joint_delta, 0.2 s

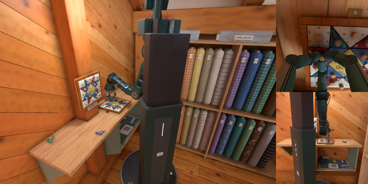R joints -43 12 105 -13 -79 -162, 404 269 45, 0 0 -100, -92 -40 0, 8, tips 0 -12 151, 11 6 151, -10 6 151. Torso joints 682. Base. Camera -746 324 635, 87 -25 -42, -27 -96 1

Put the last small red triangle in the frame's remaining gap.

R500494490499517504492t500512494i484491490m516491490 B500500500
